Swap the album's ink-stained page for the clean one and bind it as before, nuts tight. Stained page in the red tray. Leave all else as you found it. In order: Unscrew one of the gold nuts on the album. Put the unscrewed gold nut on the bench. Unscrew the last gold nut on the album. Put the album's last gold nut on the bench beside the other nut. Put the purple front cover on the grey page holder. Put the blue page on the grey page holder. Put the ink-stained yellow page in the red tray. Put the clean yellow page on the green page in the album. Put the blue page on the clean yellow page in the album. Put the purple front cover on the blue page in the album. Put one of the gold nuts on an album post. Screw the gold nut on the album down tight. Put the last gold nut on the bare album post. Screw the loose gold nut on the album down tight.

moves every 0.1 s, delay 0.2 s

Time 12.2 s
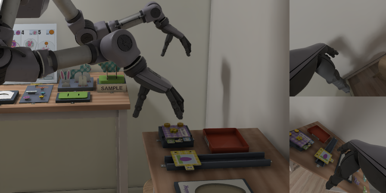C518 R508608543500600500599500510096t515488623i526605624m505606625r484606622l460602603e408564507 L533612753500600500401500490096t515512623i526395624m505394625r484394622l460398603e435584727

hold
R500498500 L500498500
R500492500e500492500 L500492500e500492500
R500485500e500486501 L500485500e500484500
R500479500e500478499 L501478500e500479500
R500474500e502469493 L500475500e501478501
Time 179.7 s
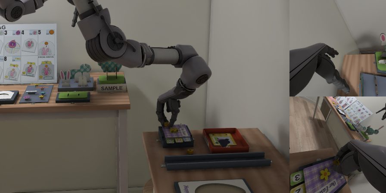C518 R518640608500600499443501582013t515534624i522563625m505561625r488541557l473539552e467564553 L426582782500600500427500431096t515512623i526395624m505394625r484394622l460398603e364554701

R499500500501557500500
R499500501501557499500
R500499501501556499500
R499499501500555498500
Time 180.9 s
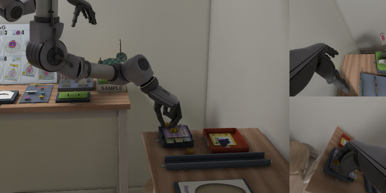C518 R518640609499600501597501477013t515534624i522563625m505561624r488542556l472540551e430571570 L426582782500600500427500431096t515512623i526395624m505394625r484394622l460398603e364554701

R502499501498547500500t501504499i500498500m500499500
R502499500499536500500t501500500i500501500m500501500r500499500
R501499499499509500500t501500500r500499500
R500499500499483500500t501500500i500502500m500501500
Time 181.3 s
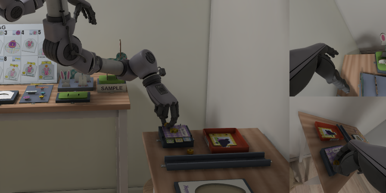C518 R518640609500600500557500418014t514533624i522562625m505561625r488543556l472540551e441570584 L426582782500600500427500431096t515512623i526395624m505394625r484394622l460398603e364554701

R498500499500462501500i500502500m500501500
R499500499500451500500t500498500i500504500m500503500
R500500499500445499500t499497500m500503500
R499500499500444500500t499497499i500501500
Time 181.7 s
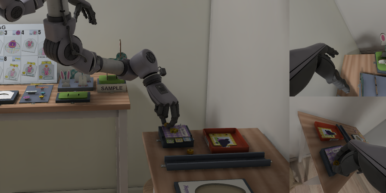C518 R518640609499600500579501439017t515531624i522564625m505563625r488542556l472540551e433571576 L426582782500600500427500431096t515512623i526395624m505394625r484394622l460398603e364554701

R500499499500444500500r500499503l500499502
R500499499501446500500t500498500i500500501m500501500r500499505l500499504
R500499499501446500500i500501500r500499507l501498505
R501499499501448500500m500501500r500499506l500499505
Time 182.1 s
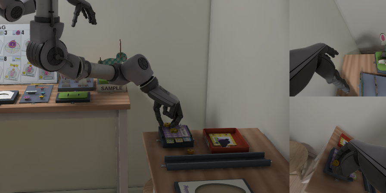C518 R518640609500600499599501516023t515528624i522566625m505566625r488541558l473539552e430570559 L426582782500600500427500431096t515512623i526395624m505394625r484394622l460398603e364554701

R501500499501449500500r500499505l500499504
R501499500501447500500r500500503
R501499500501445501500
R501498500501444501500l500500501
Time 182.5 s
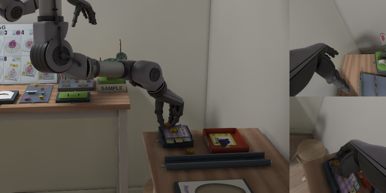C518 R518641608501600499560501580025t515527624i522567625m505567625r489540565l473537558e442568545 L426582782500600500427500431096t515512623i526395624m505394625r484394622l460398603e364554701

R501498500501443501500
R501499501501443502500
R502499501500444502500t500503500i500497500m500497500
R502498501500443501500t500504500i500496500m500496500
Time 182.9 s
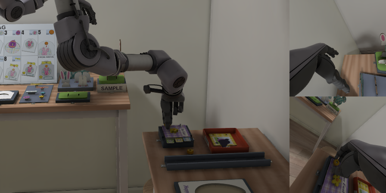C518 R518640608502600499482501598025t515527624i522567625m505567625r489540566l473537559e462564547 L426582781500600500427500431096t515512623i526395624m505394625r484394622l460398603e364554701

R501498501500447502500t500504500i500496500m500496500
R500499501500458502500t500504500i500501500m500500501
R500499501499480501500t500503500i500501500m500501500
R500499500499507501500t500503500
